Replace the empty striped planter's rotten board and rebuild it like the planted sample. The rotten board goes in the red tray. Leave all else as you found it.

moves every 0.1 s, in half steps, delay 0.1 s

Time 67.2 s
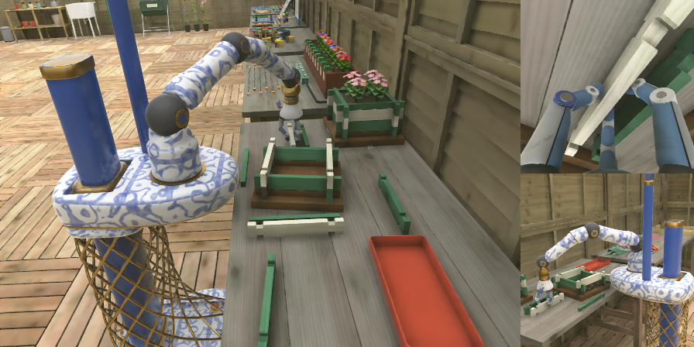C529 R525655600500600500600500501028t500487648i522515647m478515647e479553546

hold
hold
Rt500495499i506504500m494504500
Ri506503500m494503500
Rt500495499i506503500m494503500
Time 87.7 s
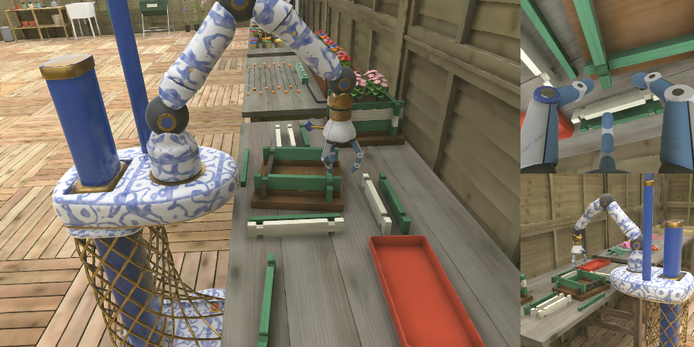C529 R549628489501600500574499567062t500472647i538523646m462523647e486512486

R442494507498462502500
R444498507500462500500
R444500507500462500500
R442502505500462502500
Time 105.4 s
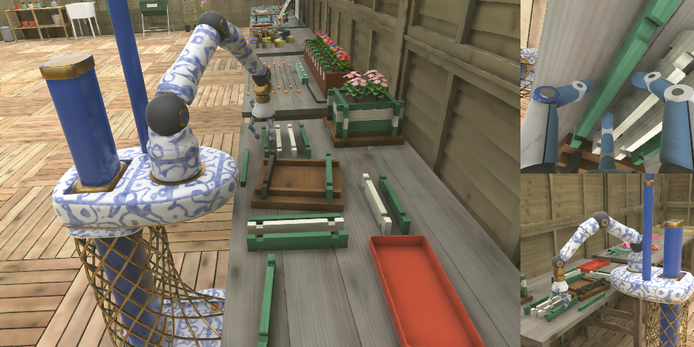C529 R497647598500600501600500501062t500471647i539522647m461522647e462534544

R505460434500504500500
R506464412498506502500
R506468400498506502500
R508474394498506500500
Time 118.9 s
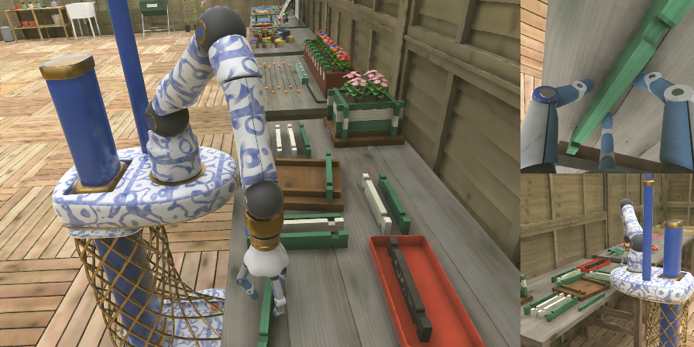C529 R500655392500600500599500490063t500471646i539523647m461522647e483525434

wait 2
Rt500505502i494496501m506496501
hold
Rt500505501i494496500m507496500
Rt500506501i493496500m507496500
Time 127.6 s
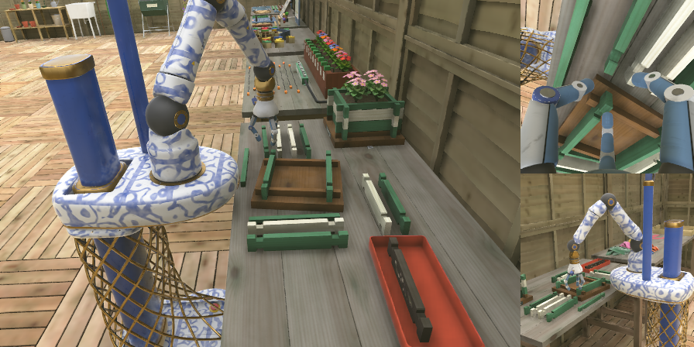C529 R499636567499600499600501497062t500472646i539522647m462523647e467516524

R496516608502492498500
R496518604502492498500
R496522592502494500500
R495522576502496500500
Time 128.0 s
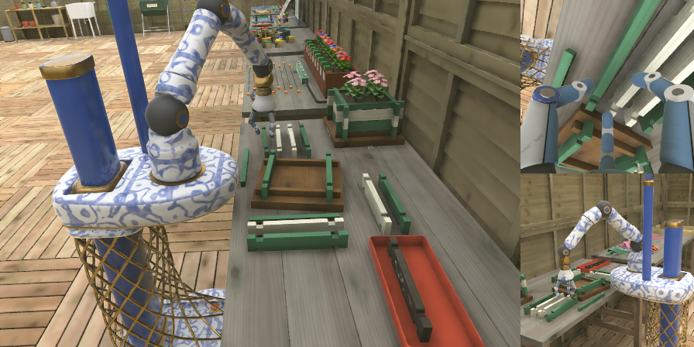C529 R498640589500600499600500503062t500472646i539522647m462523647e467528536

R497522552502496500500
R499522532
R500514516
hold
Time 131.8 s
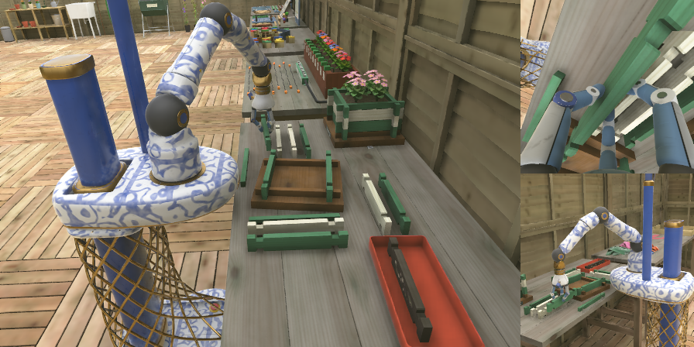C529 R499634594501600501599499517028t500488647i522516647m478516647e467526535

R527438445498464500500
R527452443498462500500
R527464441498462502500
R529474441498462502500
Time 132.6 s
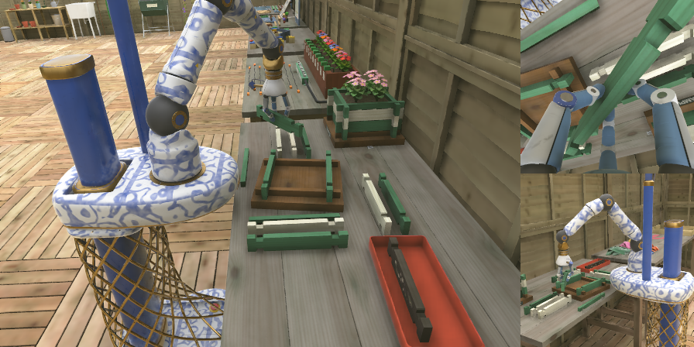C529 R510621572500600501578499563028t500488647i522516647m478516647e471513515

R529498441500462500500
R527500443500462500500
R527504443498462500500
R527508443498462500500
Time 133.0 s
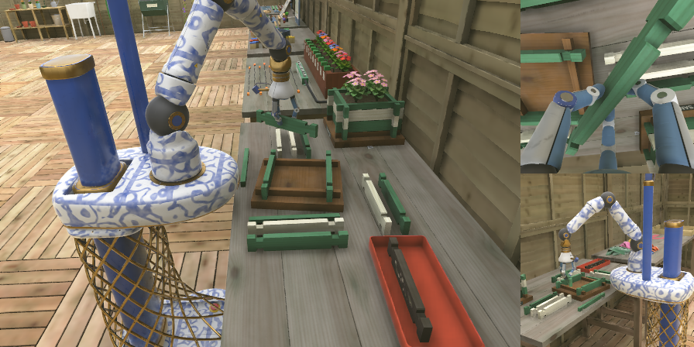C529 R516621560500600501557499582028t500488647i522516647m478516647e474511508

R529512443500464500500
R527518443500464500500
R525522446498464500500
R523526452498466500500e518506486
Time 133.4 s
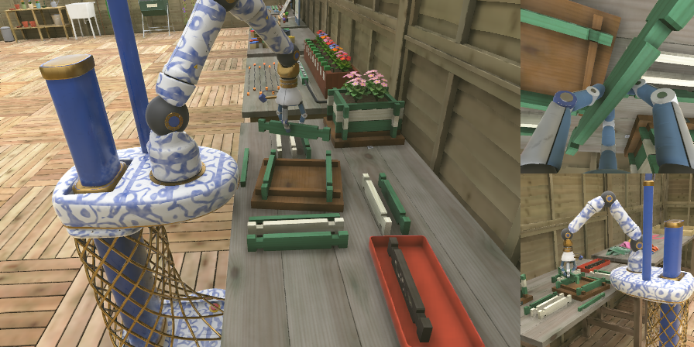C529 R522624549500600501533499594028t500488647i522516647m478516647e478511502

R519528460500472500500e518508490
R513530472500480500500e518510494
R510528480500488500500e516510498
R504518490
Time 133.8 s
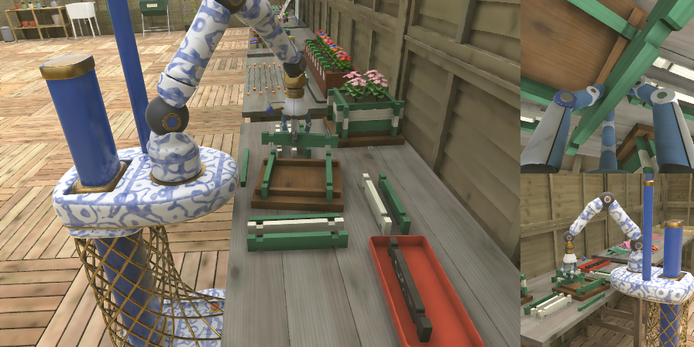C529 R526631541500600500514500599028t500488647i522516647m478516647e482513501

hold
hold
hold
R500508502500498498500
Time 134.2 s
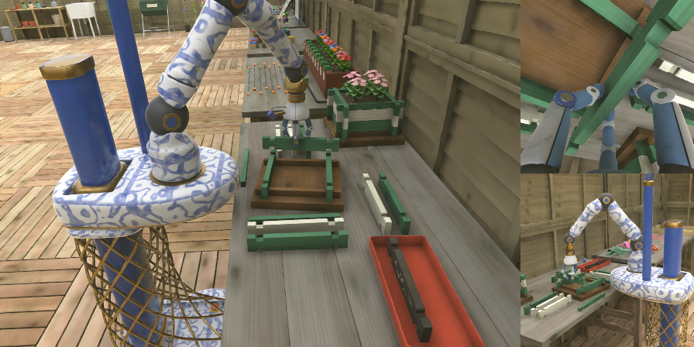C529 R526632540500600500514500599028t500488647i522516647m478516647e482513501

R500518502
R500522500500498498500
R500520500
R500520500
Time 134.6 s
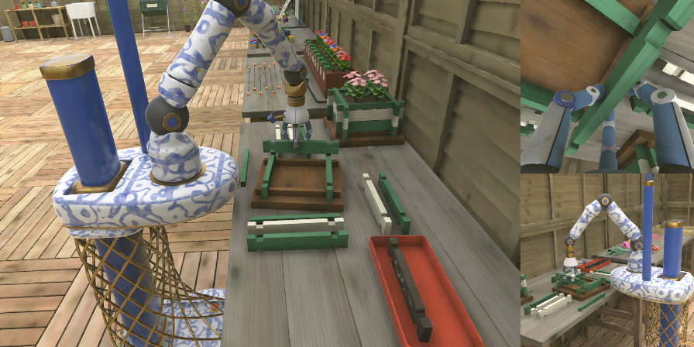C529 R526636540501600500513500599028t500488647i522516647m478516647e484515502

R500518500
R500516500
R498514500
R500514500
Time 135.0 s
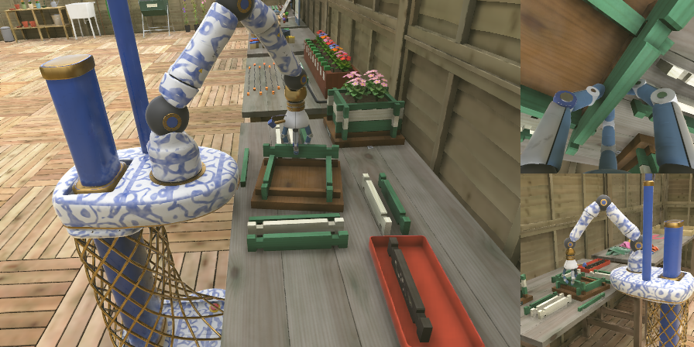C529 R526640541501600500513500599028t500488647i522516647m478516647e485517504

R500514500
R500510500
hold
hold
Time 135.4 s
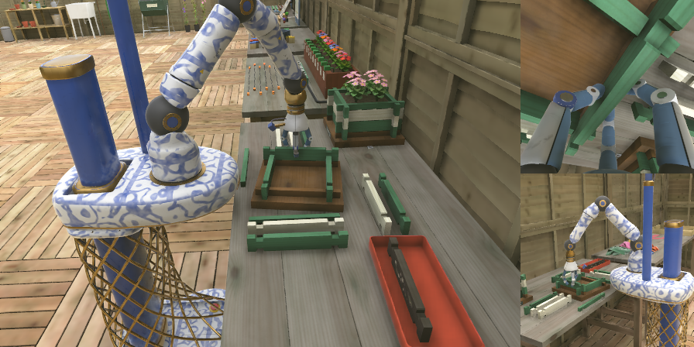C529 R526642541501600500513499599028t500488647i522516647m478516647e486518504

Rt500495499i506503500m494503500
hold
Rt500495499i506503500m494503500
Rt500495498i507504500m493504500
Rt500495499i507503500m493503500
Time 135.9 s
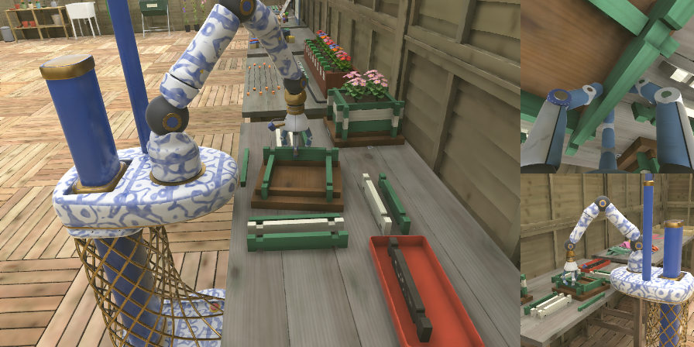C529 R526642541501600500513499599039t500483646i527519647m472519647e486518504

Rt500492500i508502500m493502500
Rt500490502i508502500m493502500
Rm494502499
Rt500496501i504501500
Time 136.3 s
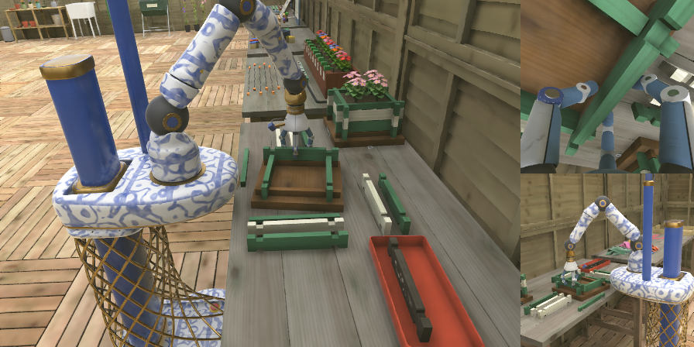C529 R526642541501600500513499599059t500473647i537522647m463522647e486518504

Rt500499500
hold
hold
R500484500
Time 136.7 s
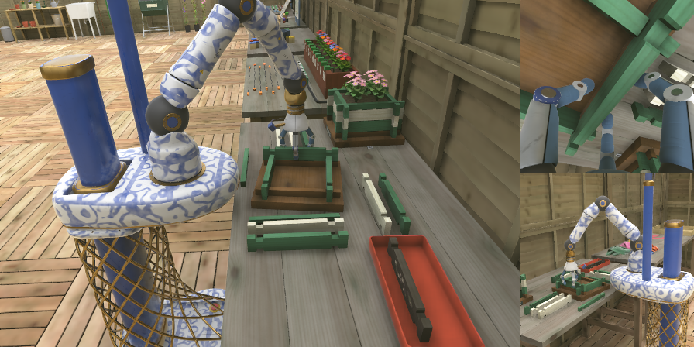C529 R526642541501600500513499599062t500472647i538522647m461523646e486518504

R500466498
R498458490
R498462480
R495472458
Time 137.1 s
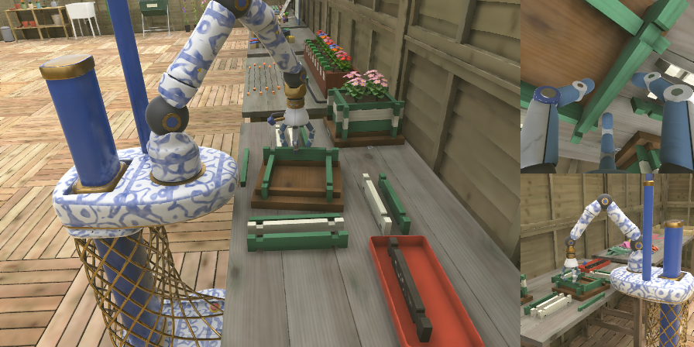C529 R526634538502600500513499599063t500472647i539522647m461523646e482513501

R493480432500498502500
R490486410500496502500
R490492396500496500500
R490498390500496500500
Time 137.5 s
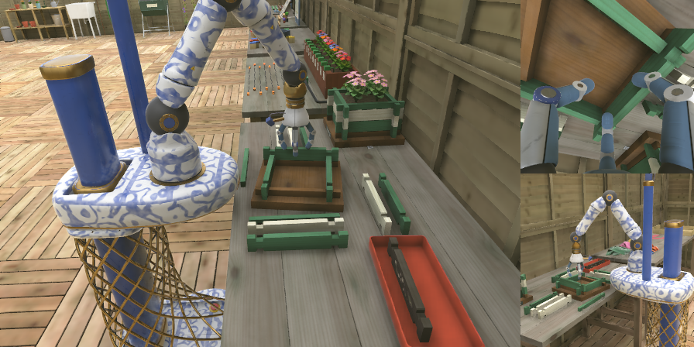C529 R524631522501600501511499599063t500472647i539522647m461523646e478508491

R490500388500496500500
R488504388498496502500
R486508388498496502500
R488510390498496500500
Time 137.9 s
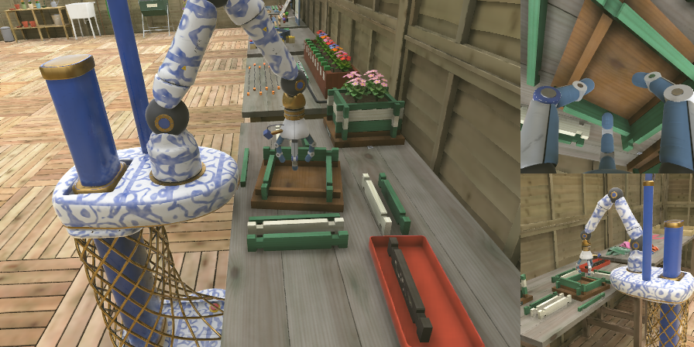C529 R522632498501600501507499600063t500472647i539522647m461523646e475505481

R488510388498496500500
R490512390498496502500
R488514390498496502500
R488516390498496500500
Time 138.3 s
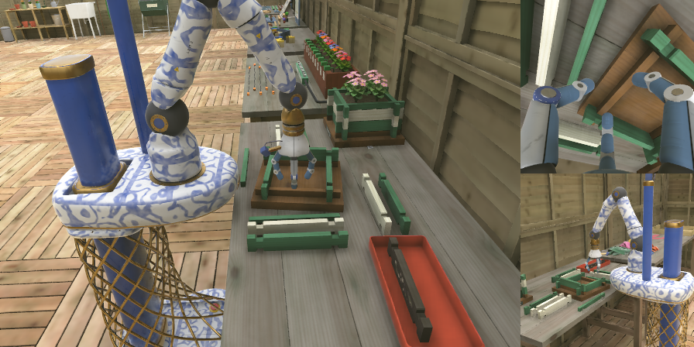C529 R519635475500600501504499600063t500472647i539522647m461523646e474505471

R488518390498496500500
R488520390
R490522394500496500500
R490524406
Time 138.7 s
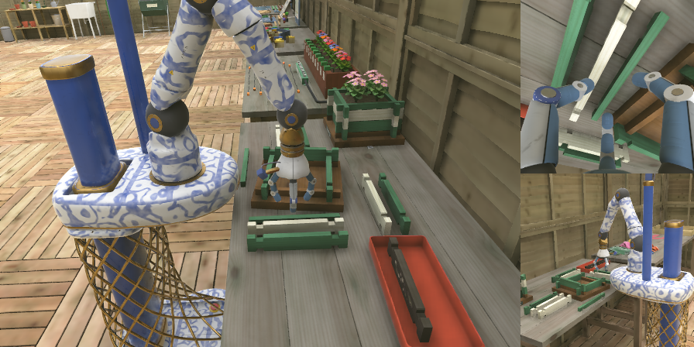C529 R517640450500600501501499600063t500472647i539522647m461523646e475508459

R490524420498498500500
R495522442498498500500
R497520464
R498514482
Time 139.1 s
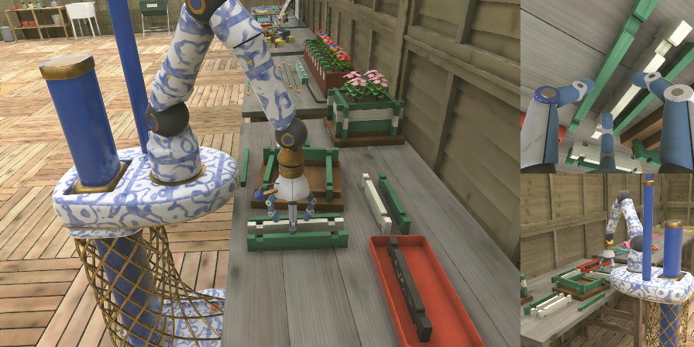C529 R516644440500600501500499600063t500472647i539522647m461523646e477511451

R498504494498500500500
R500500500
hold
R500502500
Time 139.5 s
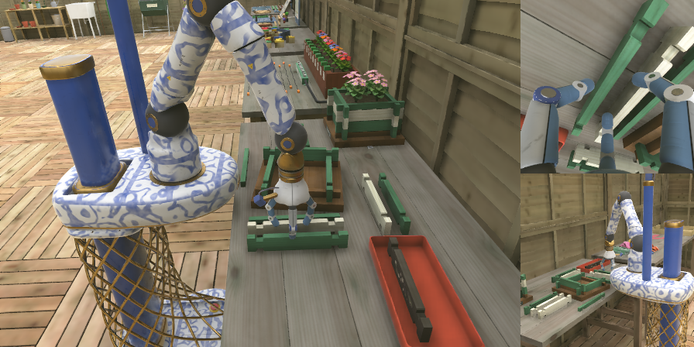C529 R516645439500600500500500600063t500472647i539522647m461523646e477512451

R500512502
R500524502
R500534500
R500536498
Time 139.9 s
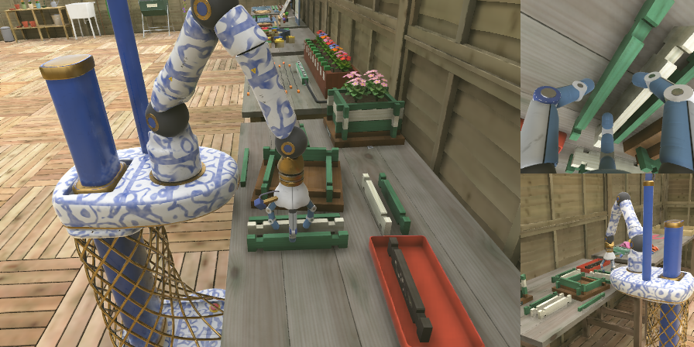C529 R516650439500600500500500600063t500472647i539522647m461523646e480514449

R500534496
R500526494498498500500
R500514496
hold
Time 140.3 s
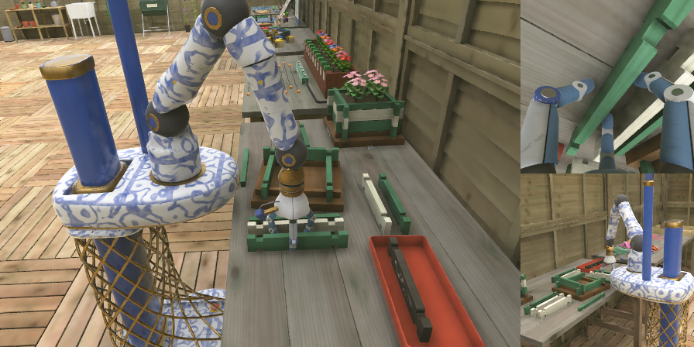C529 R516655438500600500499500600063t500472647i539522647m461523646e484518448

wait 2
Rt500505502i493496501m505497501
hold
Rt500505502i493496500m506496501
Rt500507500i493496499m506496500
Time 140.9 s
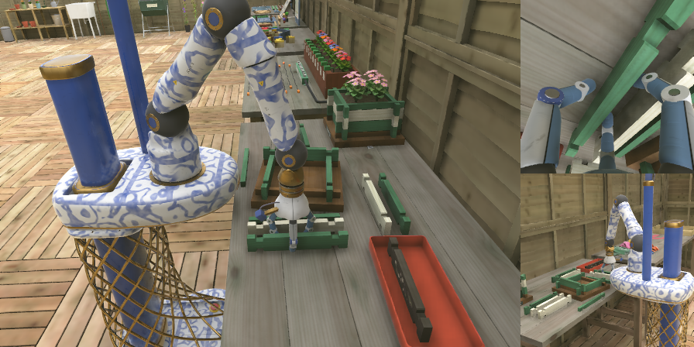C529 R516655438500600500499500600053t500476649i534519648m465521647e485518448

Rt500508499i493496499m507496500
Rt500509499i493496500m507496500
Rt500509498i494496500m507496500
Rm506496500
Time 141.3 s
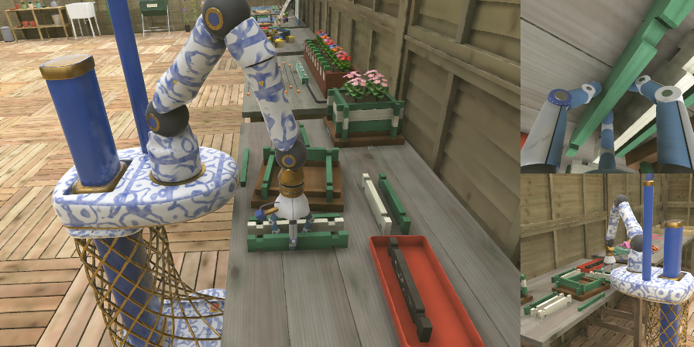C529 R516655438500600500499500600036t500484648i527515647m472516647e485518448

Rt500510497i495496499m507496499
Rt500511496i493495498m508494498
Rt500512495i492493497m508492497
Rt500514494i493491497m506490497
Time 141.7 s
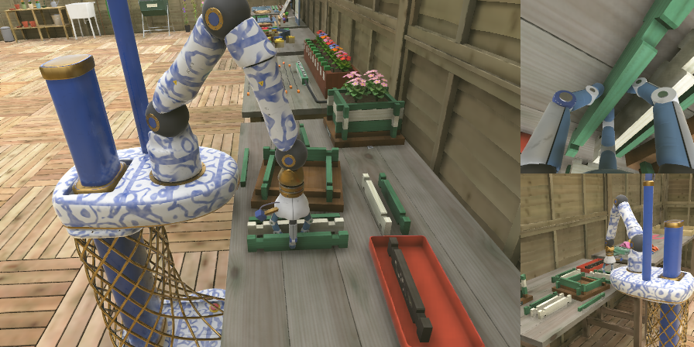C529 R516655438500600500499500600029t500488648i523516647m478516647e485518448

R500496500t500515492i496489497m503489497
R500482500t500516491m502490497
R500464502
R500442512500502500500
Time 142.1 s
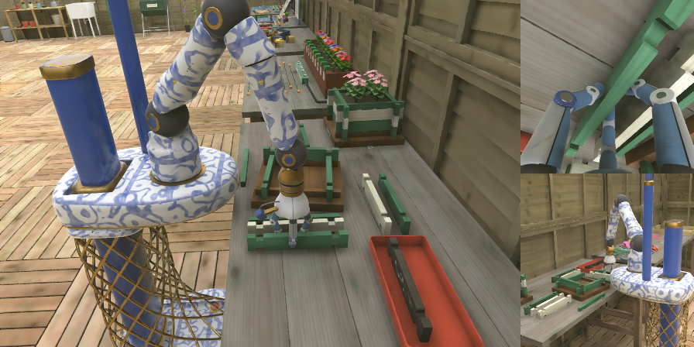C529 R516651438500600499499501600027t500488648i521515647m479516647e482516449

R502426524
R503418542500504500500
R505418562502506500500
R506430582502506500500
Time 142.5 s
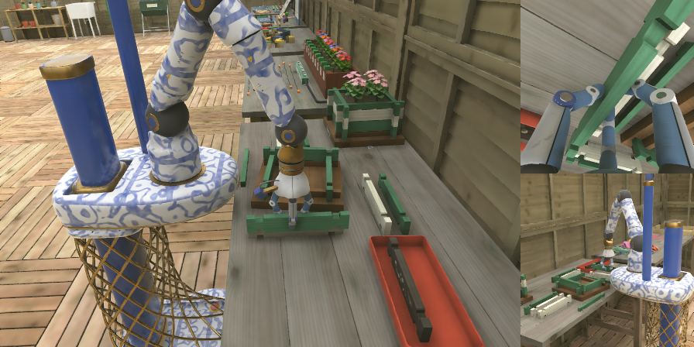C529 R516637444500600499502501600027t500488647i521515647m479516647e471506458

R508448596500506502500
R508464604500508502500
R508478608502508500500
R508490610502508500500
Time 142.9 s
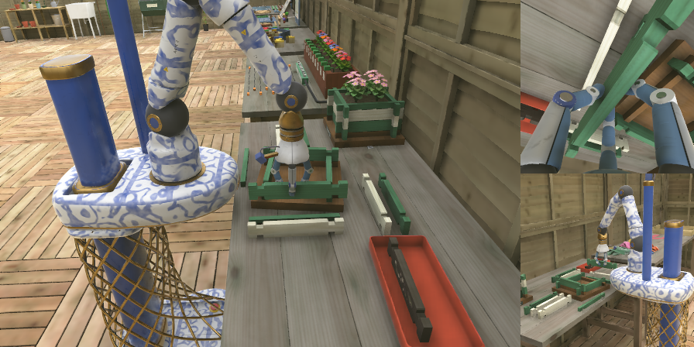C529 R517627464500600499507501600027t500488647i521515647m479516647e466502469

R508500608502508500500
R508510596502508500500
R506518582502506500500
R503524556502504500500
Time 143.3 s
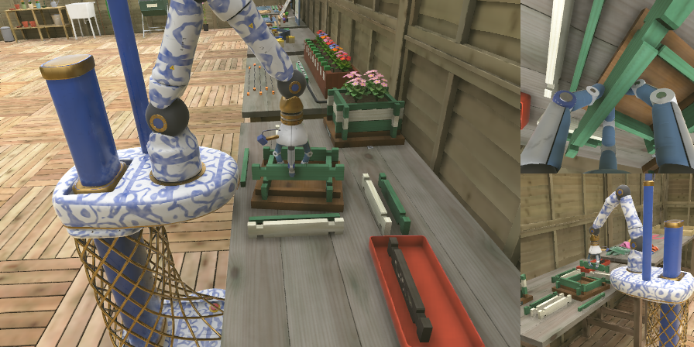C529 R519628488500600499513501599027t500488647i521515647m479516647e469503476

R503524534
R502514514502502500500
R500504504
R500500500
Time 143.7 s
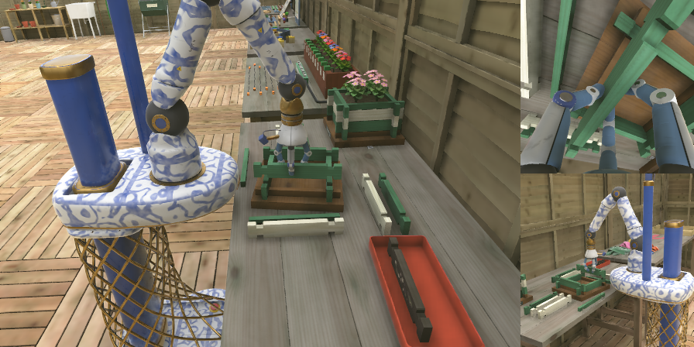C529 R519632492499600500514500599027t500488647i521515647m479516647e473504477

hold
R500500500
R500508498498500500500
R500518496
R502524496498500502500
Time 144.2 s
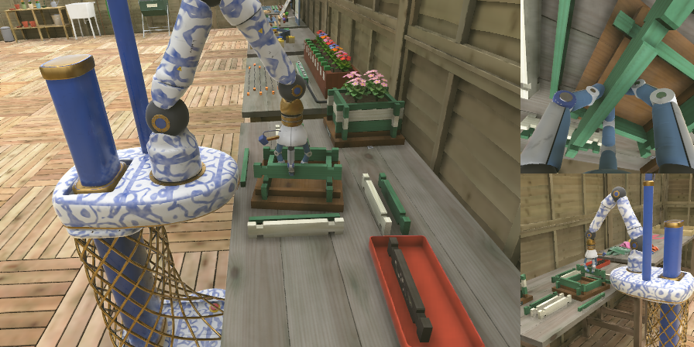C529 R519634492500600499514501599027t500488647i521515647m479516647e475505477

R500522498
R500520500
R498518500
R500516500
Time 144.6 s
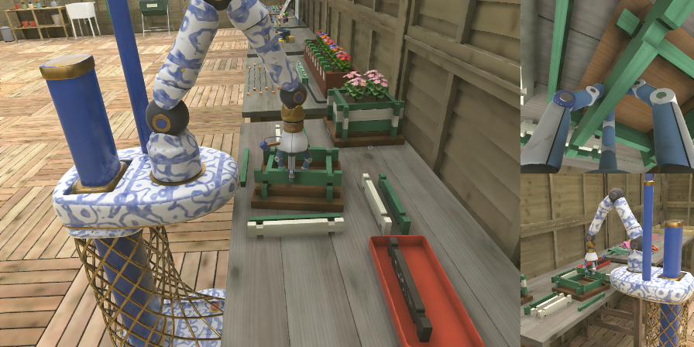C529 R519638492499600499514501599027t500488647i521515647m479516647e479507478

R500514500
R500514500
R500514500
R500510500
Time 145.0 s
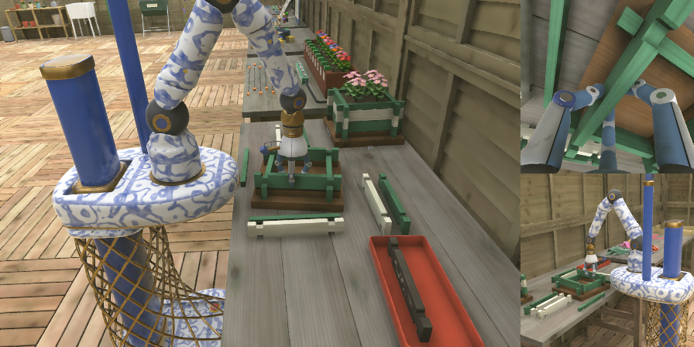C529 R519641492499600499514501599027t500488647i521515647m479516647e481509478

hold
hold
Rt500495499i506503500m494503500
Ri505503500m495503500
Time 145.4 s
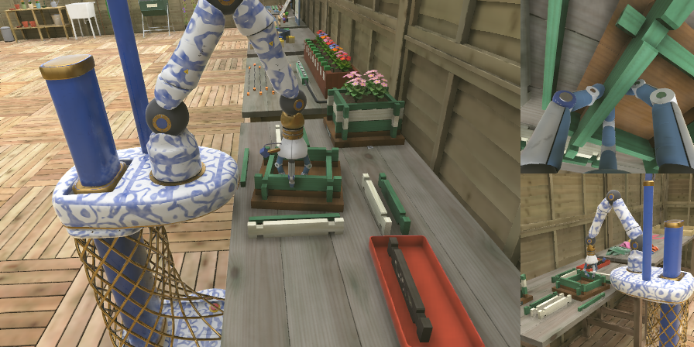C529 R519642492499600499514501599028t500487647i521516647m478516646e482509478

Rt500495499
Rt500495499i506503500m494503500
Rt500494499i507503500m493503500
Rt500492500i508502500m492502500
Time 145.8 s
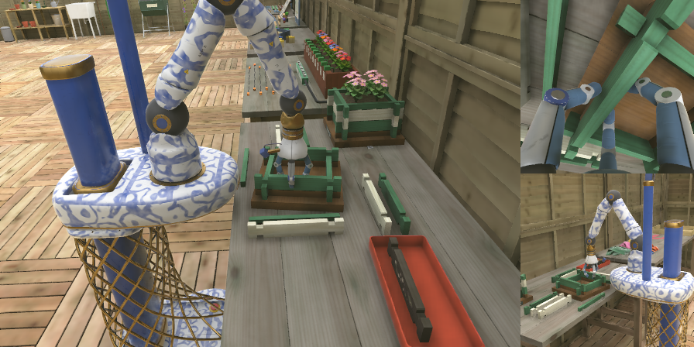C529 R519642492499600499514501599043t500480646i528519647m471520646e482509478

Rt500491501i508502500m492502500
Ri508503500m493502500
Rm495502500
hold
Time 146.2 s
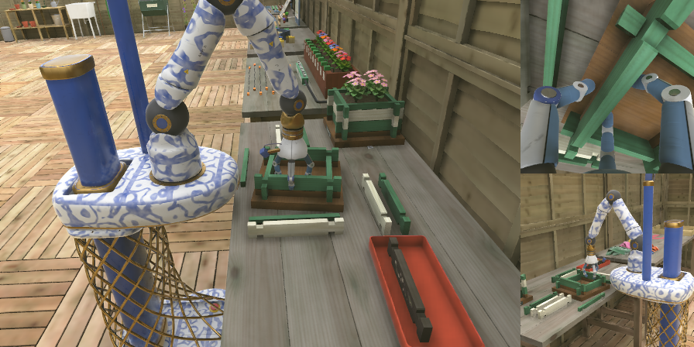C529 R519642492499600499514501599060t500472647i537522647m463522646e482509478

hold
Ri501500500
R500496500m499500500
R500482500
R502466500
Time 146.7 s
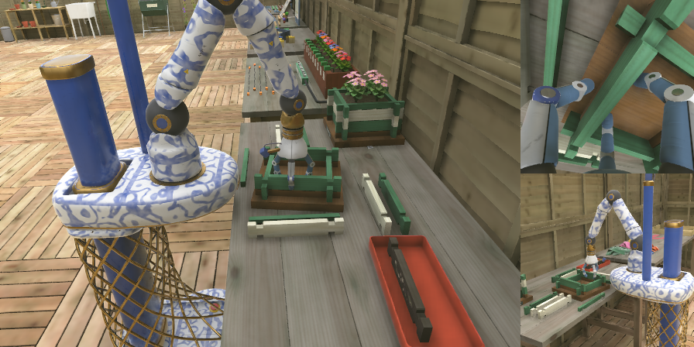C529 R519641492499600499514501599062t500472647i539523647m461522646e481509478

R508458500500504500500
R516458498500510500500
R532464495500520500500
R544474495500528500500
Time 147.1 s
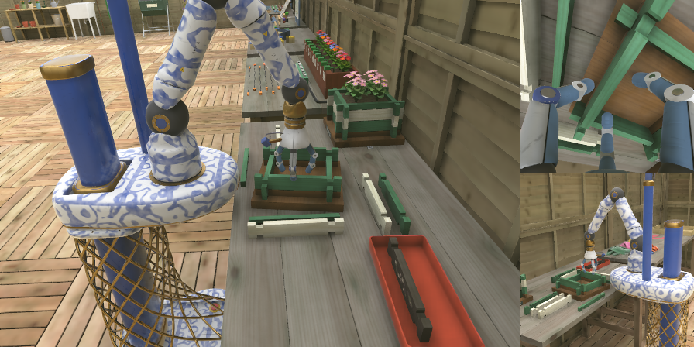C529 R523632491499600499521501598062t500472647i539523647m461522646e476506477

R554482495500536500500
R556486495500538498500
R558490493500538498500
R558492493500540498500
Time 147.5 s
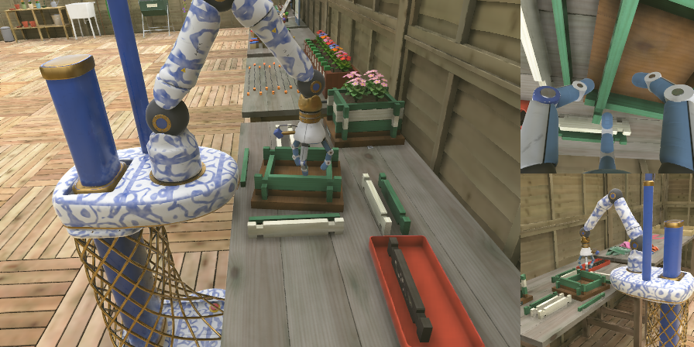C529 R534629490499600499546501589062t500472647i539523647m461522646e480508478

R560498495500540500500e532520513
R560500495500538498500
R560500495500538498500
R558502493500540498500
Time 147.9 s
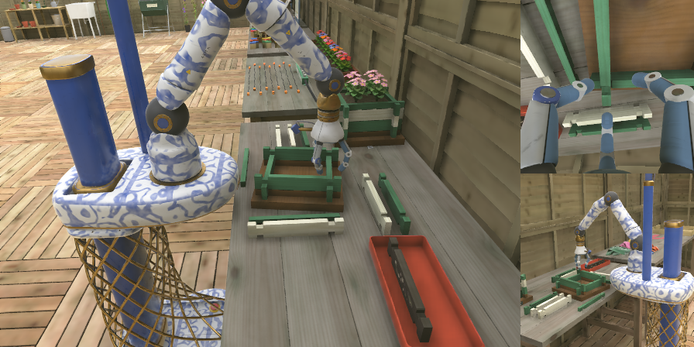C529 R548629489499600500572501569062t500472647i539523647m461522646e487513480

R558504493500540498500
R560508493498538498500
R558510495500538498500
R558512495500538498500
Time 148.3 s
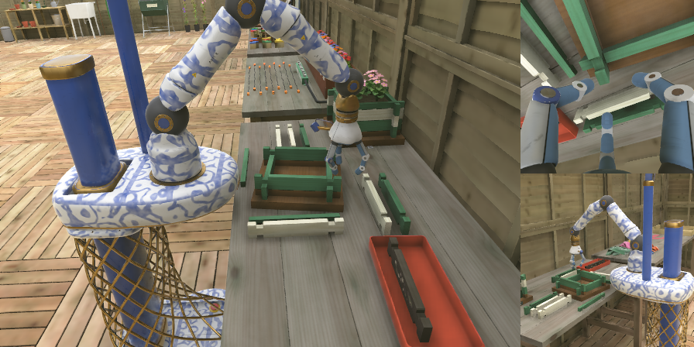C529 R559630488499600500587501549062t500472647i539523647m461522646e495519482

R560514493500540498500
R560518493500540498500
R558522495500538498500
R556528495500538498500
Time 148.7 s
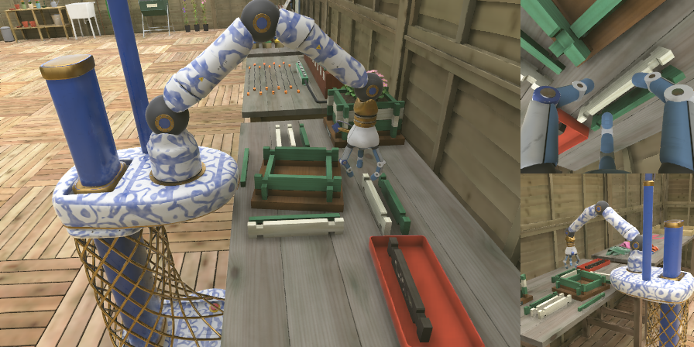C529 R573634487499600500598501519062t500472647i539523647m461522646e503529483

R552536495500534498500
R544542495500528498500
R528540495500520498500
R516536498500512498500
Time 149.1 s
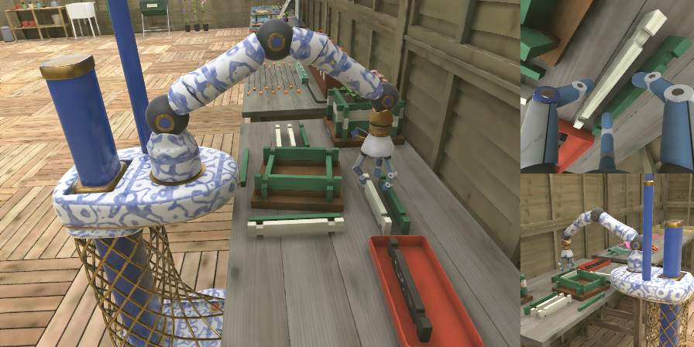C529 R581642486499600500600501502062t500472647i539523647m461522646e510540484

R506522500
hold
hold
hold
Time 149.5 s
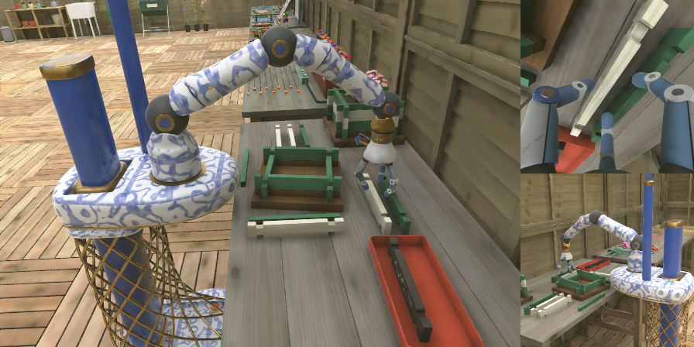C529 R582645486500600500600500500062t500472647i539523647m461522646e511542485

R500510498
R500522496
R498534498
R496538500
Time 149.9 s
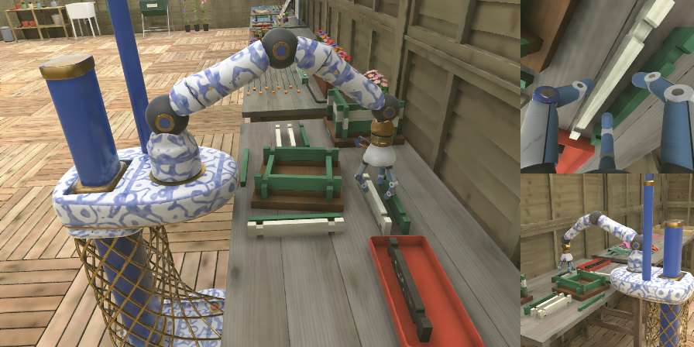C529 R582649485500600500600500500062t500472647i539523647m461522646e512544484

R494532500
R494526500
R496514500
hold
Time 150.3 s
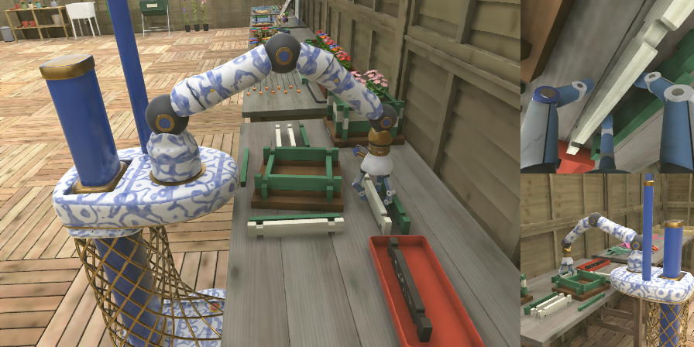C529 R581654485500600500600500500062t500472647i539523647m461522646e514546485

hold
Rt500506501i493496500m507496500
Rt500505502i494496501m506497501
Rt500505502i494496501m506497501
Rt500505501i494496500m506497500
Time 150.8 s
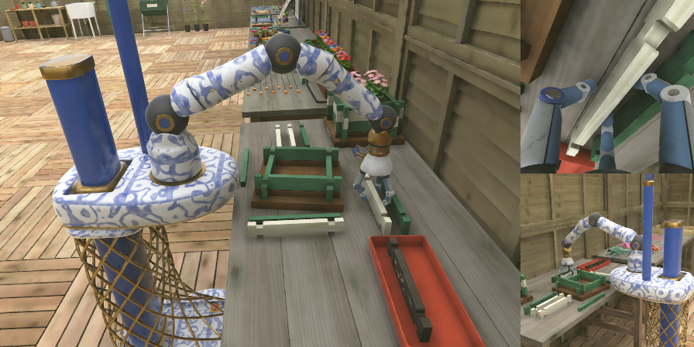C529 R581654485500600500600500500050t500477649i533519647m467519647e514546485

Rt500507500i493496500m506496500
Rt500508499i493496499m507496499
Rt500509498i493496499m506496499
Rt500508498m506497499
